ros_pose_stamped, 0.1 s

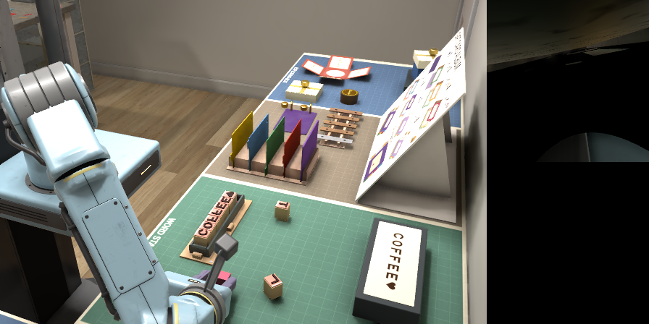R 548 -226 25, 0 92 -39, -100 -1 0, 32. Camera 761 -715 563, -31 80 -52, 93 36 0
pose: {position: {x: 0.5477, y: -0.2257, z: 0.0254}, orientation: {x: -0.592, y: 0.587, z: 0.390, w: 0.390}}
gripper: {position: 0.0322}

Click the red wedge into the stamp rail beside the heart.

pose: {position: {x: 0.5487, y: -0.2254, z: 0.0254}, orientation: {x: -0.592, y: 0.587, z: 0.391, w: 0.390}}
gripper: {position: 0.0381}
